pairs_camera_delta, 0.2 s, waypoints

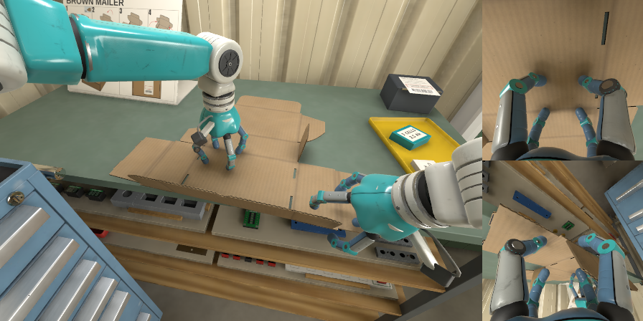R 160 88 366, -26 33 91, -91 -39 -12, 66, tips 0 -40 123, 39 0 123, 0 40 123, -40 0 123. L -44 -14 514, -1 73 68, -91 28 -32, 65, tips 0 39 123, 40 0 123, 0 -39 123, -40 0 123. Base. Head 9 42. Camera 351, 0 -74 -67

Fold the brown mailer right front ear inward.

R: position x=+9 y=-20 z=+11 rotation rx=+0.0 ry=+0.1 rz=+0.1 grip=+1 thumb thumb_x=+0 thumb_y=-1 thumb_z=+0 index index_x=+0 index_y=+0 index_z=+0 middle middle_x=+0 middle_y=+0 middle_z=+0 ring ring_x=+0 ring_y=+0 ring_z=+1 | L: position x=-2 y=+7 z=+3 rotation rx=+0.2 ry=-0.6 rz=+0.5 grip=+1 thumb thumb_x=+0 thumb_y=+0 thumb_z=+0 index index_x=+7 index_y=+0 index_z=+2 middle middle_x=+0 middle_y=-1 middle_z=+0 ring ring_x=+0 ring_y=+0 ring_z=+0 | base forward=+0 left=+0 turn_left=+0.0
